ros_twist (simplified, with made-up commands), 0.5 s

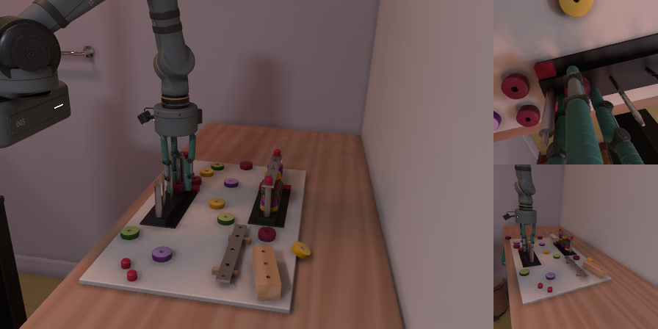R 402 184 48, 0 1 -100, 50 -87 0, 34. Base. Camera 722 -754 504, -15 91 -38, 98 17 3

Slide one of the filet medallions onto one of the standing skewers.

twist: {linear: {x: 0.000, y: 0.000, z: 0.015}, angular: {x: 0.00, y: -0.01, z: 0.00}}
gripper: {position: 0.049}
cmd_vel: {linear: {x: 0.000, y: 0.000}, angular: {z: 0.000}}
